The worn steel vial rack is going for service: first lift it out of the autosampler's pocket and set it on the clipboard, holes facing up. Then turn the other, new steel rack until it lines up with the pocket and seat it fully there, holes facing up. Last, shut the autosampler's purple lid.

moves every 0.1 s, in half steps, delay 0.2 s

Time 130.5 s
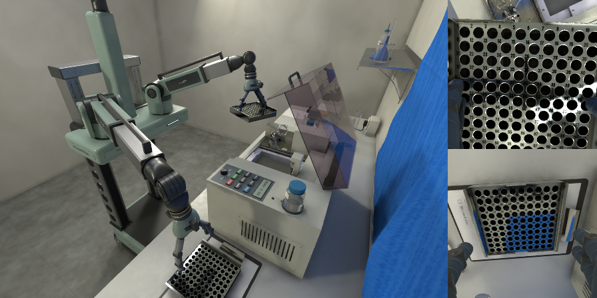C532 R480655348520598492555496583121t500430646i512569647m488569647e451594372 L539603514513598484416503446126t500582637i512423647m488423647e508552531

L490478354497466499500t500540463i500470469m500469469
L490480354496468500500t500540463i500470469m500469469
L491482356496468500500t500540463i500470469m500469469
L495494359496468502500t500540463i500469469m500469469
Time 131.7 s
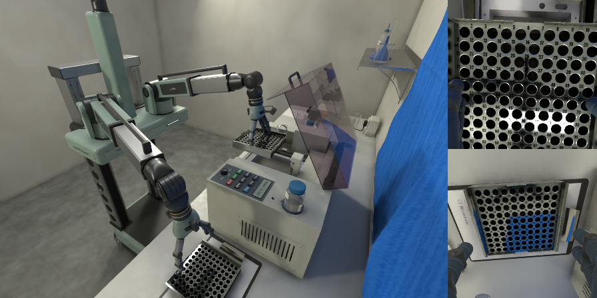C532 R480655348521598492555495583121t500430646i512569647m488569647e451594372 L542616453519598488446501416126t500582637i512423647m488423647e510559476

L549540462t500540463i500470469m500469469
L546526470t500540463i500470469m500469469
L542516476t500540463i500470469m500469469
L532512482t500540463i500470469m500469469
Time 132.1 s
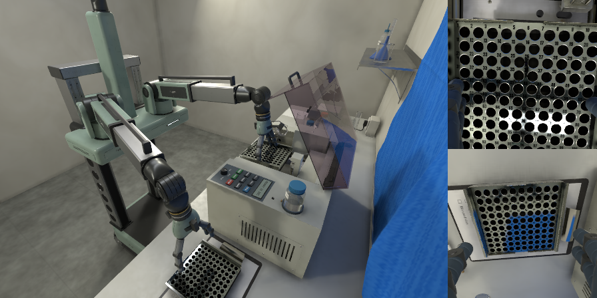C532 R480655348521598492555495583121t500430646i512569647m488569647e451594372 L550626445519598489447501415126t500582637i512423647m488423647e517569467

L519504490t500540463i500470469m500469469
Lt500540463i500470469m500469469
Lt500540463i500470469m500469469
Lt500540463i500470469m500469469
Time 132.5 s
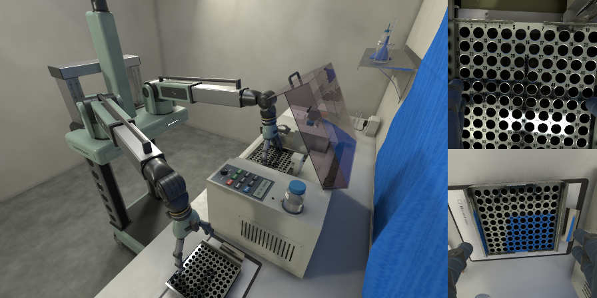C532 R480655348521598492555495583121t500430646i512569647m488569647e451594372 L555629442519598489447501415126t500582637i512423647m488423647e523572464

Lt500540463i500470469m500469469
Lt500540463i500470469m500469469
Lt500540463i500470469m500469469
Lt500540463i500470469m500469469
R499496503 Lt500540463i500470469m500469469
Lt500540463i500470469m500469469
Lt500540463i500470469m500469469
Lt500540463i500470469m500469469
Lt500540463i500470469m500469469
Lt500540463i500470469m500469469
Lt500540463i500470469m500469469
Lt500540463i500470469m500469469
Lt500540463i500470469m500469469
Lt500540463i500470469m500469469
Lt500540463i500470469m500469469
Lt500540463i500470469m500469469
Lt500540463i500470469m500469469
Lt500540463i500470469m500469469
Lt500540463i500470469m500469469
Lt500540463i500470469m500469469
Lt500540463i500470469m500469469
Lt500540463i500470469m500469469
Lt500540463i500470469m500469469
Lt500540463i500470469m500469469
Lt500540463i500470469m500469469
Lt500540463i500470469m500469469
Lt500540463i500470469m500469469
Lt500540463i500470469m500469469
Lt500540463i500470469m500469469
Lt500540463i500470469m500469469
Lt500540463i500470469m500469469
Lt500540463i500470469m500469469
Lt500540463i500470469m500469469
Lt500540463i500470469m500469469
L498496501t500540463i500470469m500469469
L501500502t500540463i500470469m500469469
L501504502499500498500t500540463i500470469m500469469
L502508504t500540463i500470469m500469469
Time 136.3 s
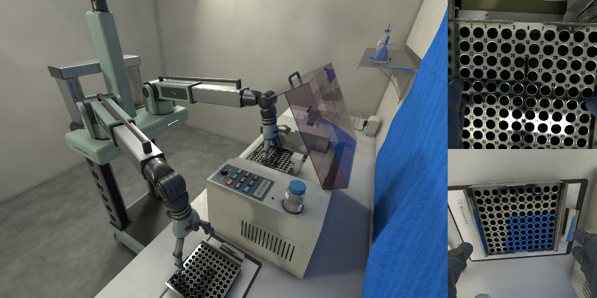C532 R480655348521598492555495583121t500430646i512569647m488569647e451594372 L555629442519598489447501415126t500582637i512423647m488423647e523572464

L499510503t500540463i500470469m500469469
L499510503t500540463i500470469m500469469
L498510501t500540463i500470469m500469469
L498510501t500540463i500470469m500469469
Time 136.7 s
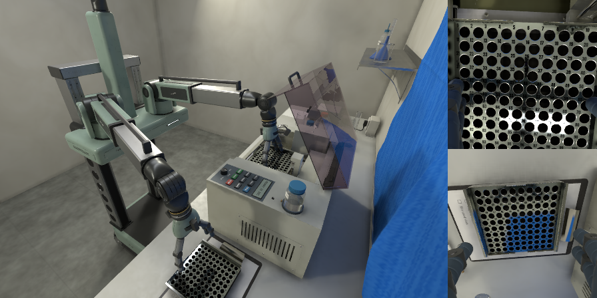C532 R480655348521598492555495583121t500430646i512569647m488569647e451594372 L555631442520597489447501416126t500582637i512423647m488423647e523573464

L498510501t500540463i500470469m500469469
L498508501t500540463i500470469m500469469
L499506503t500540463i500470469m500469469
L500502504t500540463i500470469m500469469
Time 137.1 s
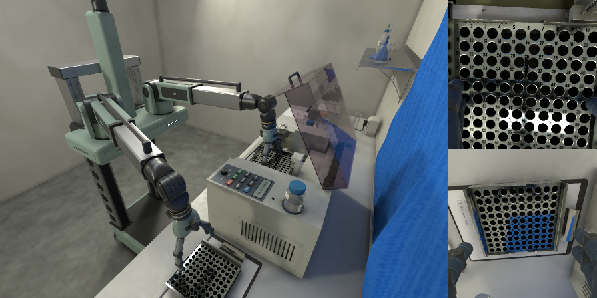C532 R480655348521598492555495583121t500430646i512569647m488569647e451594372 L555633442520597489447501415126t500582637i512423647m488423647e523576464

L499500507t500540463i500470469m500469469
L497498508t500540463i500469469m500469469
L498498510t500540463i500469469m500469469
L499498507t500540463i500469469m500469469
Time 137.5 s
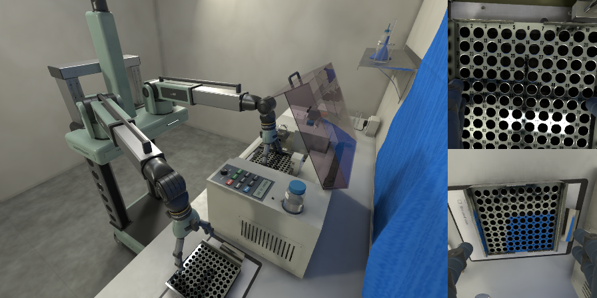C532 R480655348521598492555495583121t500430646i512569647m488569647e451594372 L555634443520597488447501415126t500582637i512423647m488423647e523577464

L498498505t500540463i500470469m500469469
L497502503502500499500t500540463i500469469m500469469
L497506503503500501500t500540463i500469469m500469469
L499510503504500500500t500540463i500469469m500469469
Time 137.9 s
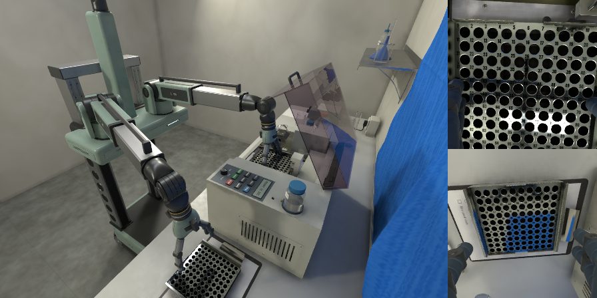C532 R480655348521598492555495583121t500430646i512569647m488569647e451594372 L555635443520597488447501415126t500582637i512423647m488423647e523577465

L498510501505500502500t500540463i500469469m500469469
R498496501 L498512501t500540463i500469469m500469469
L498512501505500502500t500540463i500469469m500469469
L497512499t500540463i500469469m500469469
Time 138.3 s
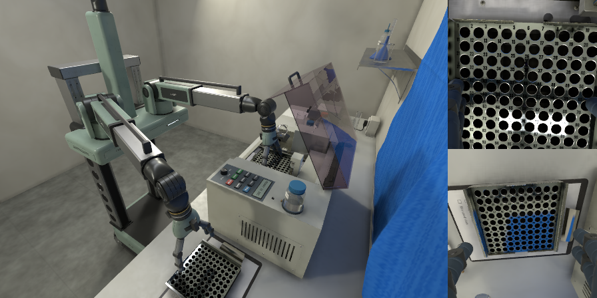C532 R480655348521598492555495583121t500430646i512569647m488569647e451594372 L555637443519598491447502415126t500582637i512423647m488423647e523578464

L497512499504500500500t500540463i500469469m500469469
L497512499504500500500t500540463i500470469m500469469
L499510498t500540463i500470469m500469469
L499510498t500540463i500469469m500469469
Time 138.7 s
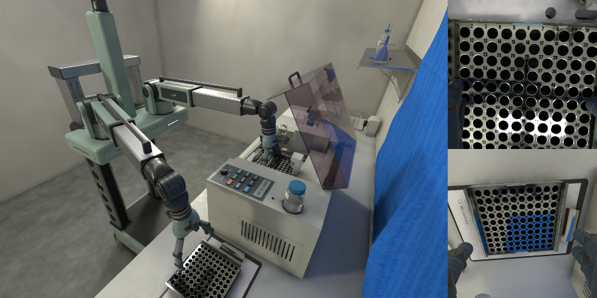C532 R480655348521598492555495583121t500430646i512569647m488569647e451594372 L555640443518598493447504415126t500582637i512423647m488423647e524580462

L500506500t500540463i500469469m500469469
L498502501t500540463i500469469m500469469
Lt500540463i500470469m500469469
Lt500540463i500470469m500469469
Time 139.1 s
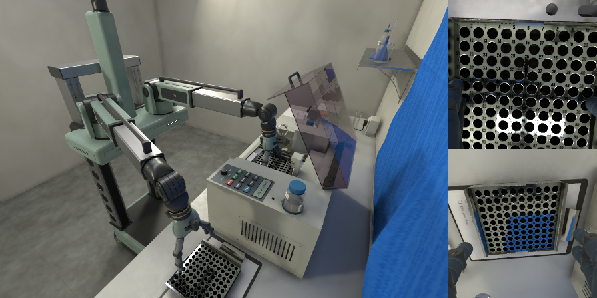C532 R480655348521598492555495583121t500430646i512569647m488569647e451594372 L555641442518598494447505415126t500582637i512423647m488423647e524582461

Lt500540463i500469469m500469469
Lt500540463i500469469m500469469
Lt500540463i500469469m500469469
Lt500540463i500470469m500469469
Lt500540463i500470469m500469469
Lt500521489i500480484m500480484
Lt500506500i500492494m500492494
hold
Lt500506498
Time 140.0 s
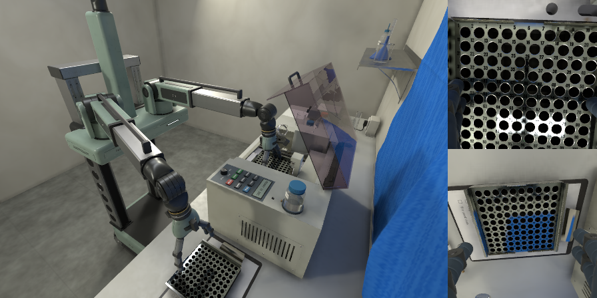C532 R480655348521598492555495583121t500430646i512569647m488569647e451594372 L555641443518598494447505415126t500583638i512423645m488423645e524582461

Lt500508497i500493496
Lt500509496m500493496
Lt500510495m500493495
hold
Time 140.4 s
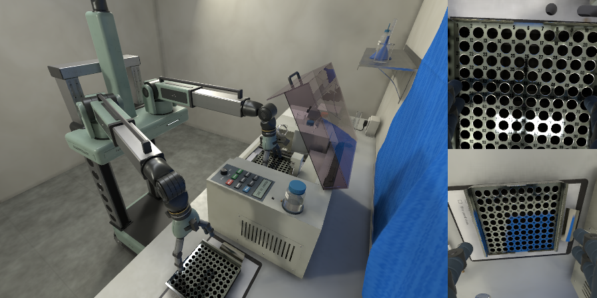C532 R480655348521598492555495583121t500430646i512569647m488569647e451594372 L555641442518598493447504415126t500582641i512422644m488422644e524582462

hold
hold
R499496503t500501500m500499500 L499500498t500504498i500495499m500497499
R501482513502506495500t500513500i500489500m500488500 L499486498t500490504i500507503m500508504
R504462524505512491500 L496468502i500508503
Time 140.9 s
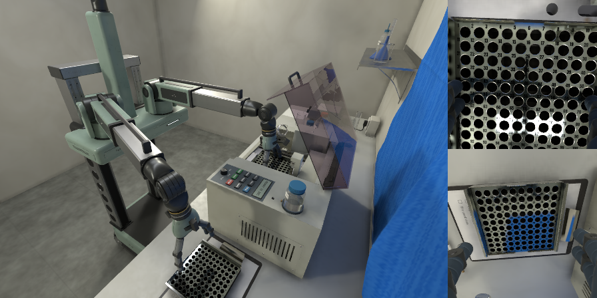C532 R480655348521598492555495583121t500431646i512569647m488569647e451594372 L555641443518598493447504415126t500583641i512423644m488423643e524582462

R507434543506520484500i500490499m500489499 L486446508i500507502m500508503
R510410559510528478500t500505499i500490499m500489499 L468430518t500497502i500504501
R511390571511534474500t500504500i500490500m500488500 L442426533i500502500
R511382578514536470500t500505500i500488500m500487500 L419430550t500498500
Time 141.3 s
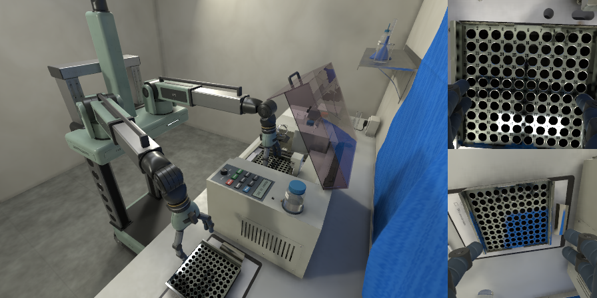C532 R481648352525596492561490579095t500443646i512556647m488555647e449590375 L554636443518598494447505415126t500574645i512430647m488431647e523579461

R511380582514536470500t500506500i500488500m500487500 L409442573501500502500t500496500
R511378582514536470500t500508500i500488500m500488500 L413454591502500504500t500498500
R513378581514538470500t500509500i500488500m500488500 L429474610500500506500t500488503i500510502m500510502
R513378581514538470500t500509500i500488500m500488500 L448490624501500508500t500499500i500501500m500499500
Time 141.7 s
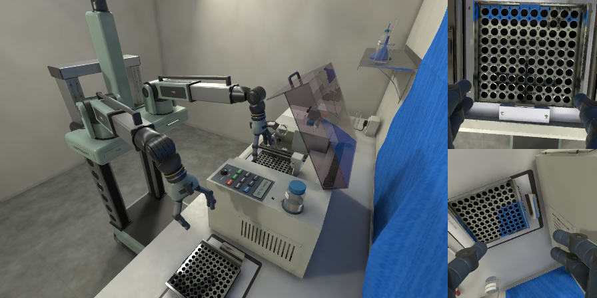C532 R482632363537593492571477566078t500448646i512544647m488542646e443577386 L544626449519598494447505415123t500572646i512431647m488432647e513570468

R513380581514538470500t500509500i500488500m500490500 L467502633501500508500i500498500m500498500
R515380583513538469500t500511500i500495500m500495500 L484506637t500504498i500495499
R518382584513536469500t500512500i500495500m500497500 L498508640502500506500m500498499
R523384586514536470500t500512500i500497500 L507510640502500506500
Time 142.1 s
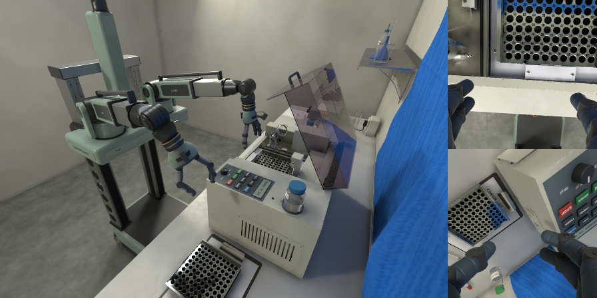C532 R485612376550586489578461548053t500459646i512530647m488528646e437565400 L534624468515599495447503415117t500568647i512434647m488433647e504568485

R532388586514534470500t500507499i500492499m500493499 L512510641
R540392589512534473500t500504500i500499500m500499500 L514510640502500504500
R552400591512532473500t500510497i500493498m500493498 L514510640502500504500
R561406592511530476500t500501500i500502500m500502500 L514510640502500504500
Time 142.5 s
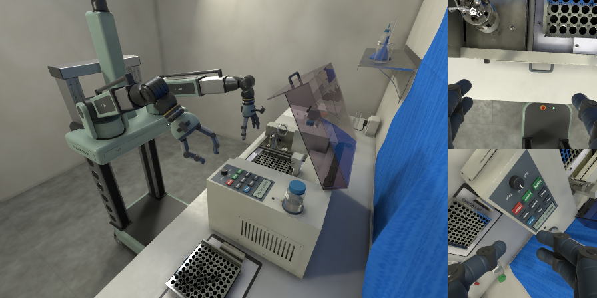C532 R489594389560578483579445529035t500472646i512525647m488524646e434554414 L535625491512599495447502415121t500569646i512431647m488432647e505569504

R569414592510526476500m500503501 L514510640502500504500
R578420593508524479500 L514510640502500504500
R583426593509522481500 L514510640502500504500
R589428593507522482500 L514510640502498504500
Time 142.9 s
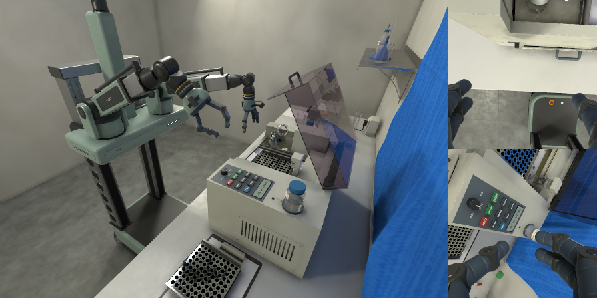C532 R500577405568569476573432510032t500475645i512524646m488524646e438546429 L537627516510599495446501416121t500569646i512431647m488431646e507571522

R589430593507522482500 L514510640502498504500
R592432594507522482500 L515510639502500504500
R590432594507520482500 L514508635502500504500
R592432594507520482500 L512508625
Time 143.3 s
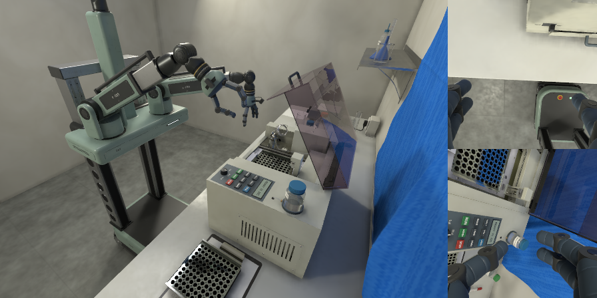C532 R514565420571564470566425498034t500474645i512525646m488525647e448539443 L540629539508600496447500415121t500569646i512431647m488431646e510572540

R591432592507520482500 L511506602
R591432592507522482500 L508504575501500502500
R589432593507522482500 L503502544
R589432593507522482500 L500500522
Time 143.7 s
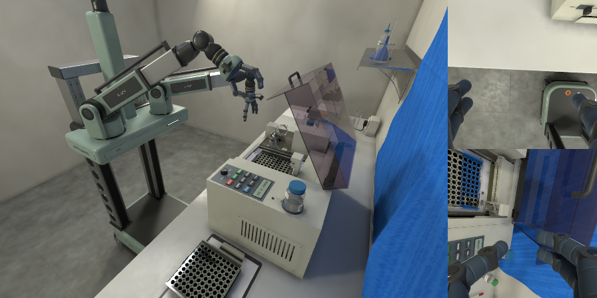C532 R529554434573558464558420488034t500474645i512525646m488525647e461532458 L542631558507600496447500415121t500569646i512431647m488431646e513573557

R590434590507520482500
R591440581508518483500
R587466552505514487500
R579494518503510492500
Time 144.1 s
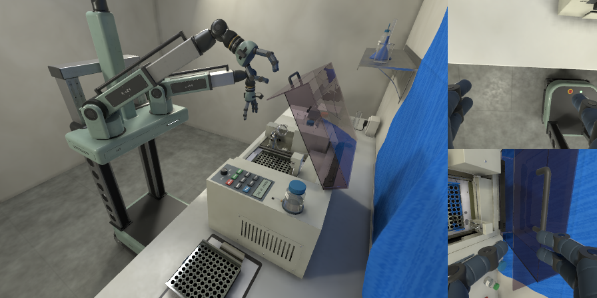C532 R544544449573553457548415478034t500474645i512525646m488525647e475524473 L542631562506600496447499415121t500569646i512431647m488431646e514573561

R564514492
R551522481501502497500
R538520477
R529520481
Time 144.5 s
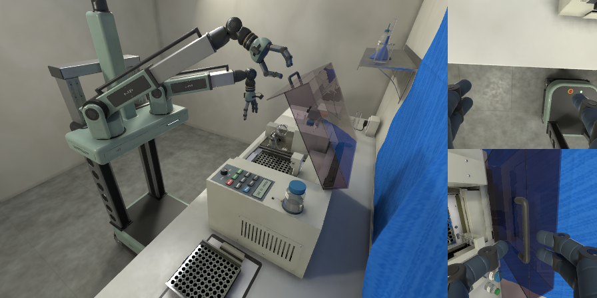C532 R557542453573550454543414474034t500474645i512525646m488525647e488522480 L542631562506600496447500415121t500569646i512431647m488431646e514573561

R520512485
hold
hold
hold
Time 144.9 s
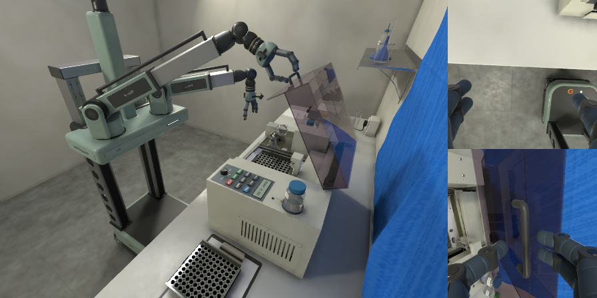C532 R561545450573550454543413474034t500474645i512525646m488525647e494525478 L542631562506600496447500415121t500569646i512431647m488431646e514573561

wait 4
R498498496
hold
hold
Rt500505500i500496500m500495500
R497500499
Rt500505500i500496500m500495500
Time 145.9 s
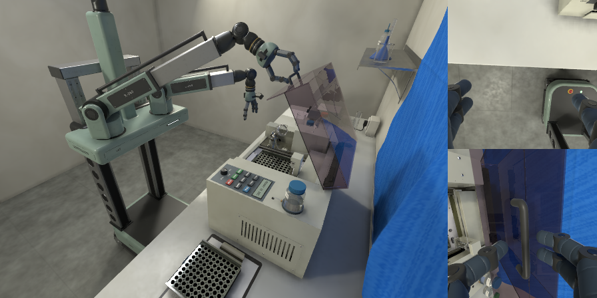C532 R562545450573550454543413474033t500474645i512525646m488525647e494525477 L542631562506600496447500415121t500569646i512431647m488431646e514573561

Rt500505500i500496500m500495500
Rt500505500i500496500m500495500
Rt500505500i500496500m500495500
Rt500505500i500496500m500494500
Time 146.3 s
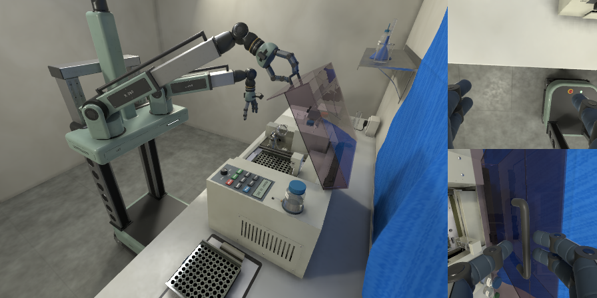C532 R561546450573550454543413474021t500481645i512520646m488519647e494525477 L542631562506600496447500415121t500569646i512431647m488431646e514573561

Rt500505500i500496500m500497500
Rt500505500i500496500m500500499
Rt500505500i500498500m500500499
Rt500505500i500501500
